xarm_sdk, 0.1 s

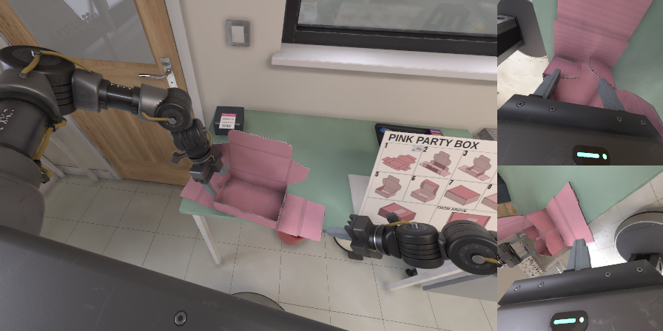R 399 -159 919, 24 64 -73, -27 -68 -69, 0. L 467 212 934, -1 -26 -96, 100 -6 0, 71. Base. Camera 120 18 1533, 58 15 -80, 25 -97 0
right.set_servo_cartesian([399.2, -158.6, 918.5, -136.8, 0.4, -21.3])
right.set_gripper_position(0)
left.set_servo_cartesian([466.9, 212.3, 934.0, 179.8, 15.2, 86.3])
left.set_gripper_position(549)
base.move(0.0, 0.0, 0.0)

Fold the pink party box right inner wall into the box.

right.set_servo_cartesian([391.5, -173.6, 875.6, -131.7, -10.2, -7.9])
left.set_servo_cartesian([466.7, 213.3, 928.1, 179.9, 14.9, 86.3])
left.set_gripper_position(550)
base.move(0.1, 0.0, 0.0)
